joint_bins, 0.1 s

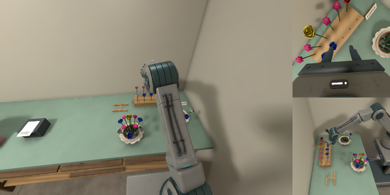R joints -14 41 -10 82 -15 45 63, 704 14 168, 26 -27 -93, -73 -69 0, 52. Torso joints 517. Base. Camera 7 142 736, 74 -7 -67, -10 -100 0

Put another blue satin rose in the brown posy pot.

130 135 130 117 130 134 125 122 128 128 128 128
